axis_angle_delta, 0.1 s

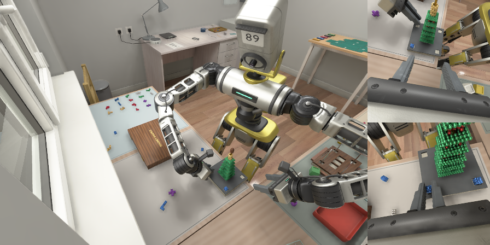R 329 20 54, -69 14 -71, 20 98 0, 13. L 306 233 157, -14 -69 -71, -98 20 0, 60. Base. Camera 763 273 759, -54 -52 -66, -69 72 0

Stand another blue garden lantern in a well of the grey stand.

right position: 0.0 0.0 -0.6; gripper: 0.8
left position: 0.0 0.0 0.0
base: 0.0 0.0 0.0
